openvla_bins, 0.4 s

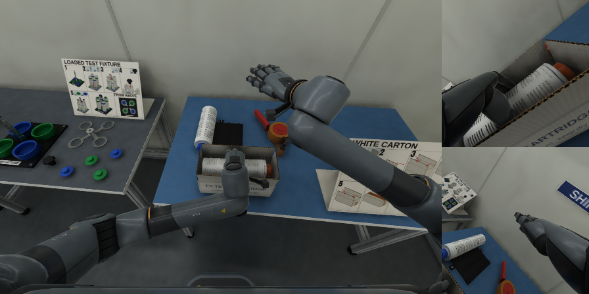R 130 -135 559, -10 25 96, -23 -95 23, 28, tips 59 103 74, 33 143 96, 6 153 102, -22 144 97. L 62 83 727, 1 45 89, -5 89 -45, 74, tips 17 -2 124, 28 -93 126, 6 -93 125, -17 -93 121. Base. Head 0 52. Camera 1516, 0 -62 -78

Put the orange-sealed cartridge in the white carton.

128 128 128 128 128 128 74 128 128 128 128 128 128 128 128 128 128 128 128 127 141 142 115 127 129 159 128 128 128 128 128 128 128 128 128 128 128 128 128 128 128 128 128
